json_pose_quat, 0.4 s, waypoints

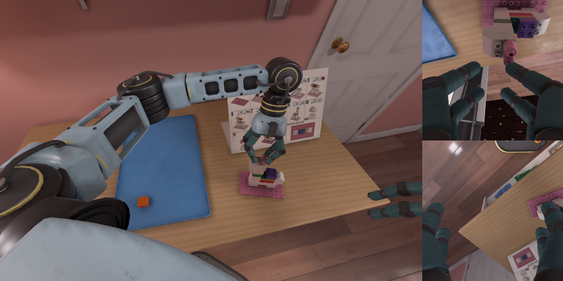R 358 -241 320, 0 0 -100, 0 100 0, 112, tips 19 -66 131, 19 66 131, -19 66 131, -19 -66 131. L 433 45 218, -31 -10 -94, 38 -93 -2, 28, tips 18 23 130, 19 -22 131, -19 -18 130, -19 18 130. Base. Camera 120 33 644, 54 30 -79, 48 -88 0
{"right": {"position": [0.358, -0.241, 0.320], "rotation": [0.001, 0.000, -1.000, -0.001], "gripper": 0.112, "thumb": [0.019, -0.066, 0.131], "index": [0.019, 0.066, 0.131], "middle": [-0.019, 0.066, 0.131], "ring": [-0.019, -0.066, 0.131]}, "left": {"position": [0.433, 0.045, 0.218], "rotation": [0.020, 0.967, 0.192, -0.165], "gripper": 0.028, "thumb": [0.018, 0.023, 0.130], "index": [0.019, -0.022, 0.131], "middle": [-0.019, -0.018, 0.130], "ring": [-0.019, 0.018, 0.130]}, "base": [0.000, 0.000, 0.000]}

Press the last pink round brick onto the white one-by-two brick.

{"right": {"position": [0.357, -0.239, 0.320], "rotation": [0.001, 0.000, -1.000, 0.000]}, "left": {"position": [0.351, 0.157, 0.223], "rotation": [0.027, 0.967, 0.191, -0.167], "gripper": 0.059, "thumb": [0.018, 0.038, 0.131], "index": [0.019, -0.038, 0.131], "middle": [-0.019, -0.037, 0.131], "ring": [-0.019, 0.038, 0.131]}}
